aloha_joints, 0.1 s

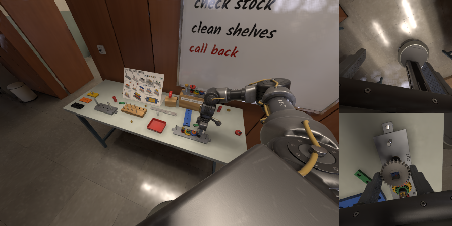R joints 74 63 -101 101 -67 -12 85, 429 -452 93, 0 0 -100, -67 74 0, 54. L joints -27 138 29 105 -70 38 136, 465 428 470, 0 0 -100, 0 -100 0, 110. Torso joints 899. Base. Head -28 46. Camera 120 -39 747, 62 -33 -72, -47 -88 0
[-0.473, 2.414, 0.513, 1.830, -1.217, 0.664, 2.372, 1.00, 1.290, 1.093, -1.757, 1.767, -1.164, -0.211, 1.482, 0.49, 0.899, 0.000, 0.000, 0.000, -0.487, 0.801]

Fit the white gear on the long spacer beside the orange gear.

[-0.473, 2.414, 0.513, 1.830, -1.217, 0.663, 2.372, 1.00, 1.257, 1.081, -1.762, 1.737, -1.127, -0.223, 1.460, 0.40, 0.899, 0.000, 0.000, 0.000, -0.487, 0.802]
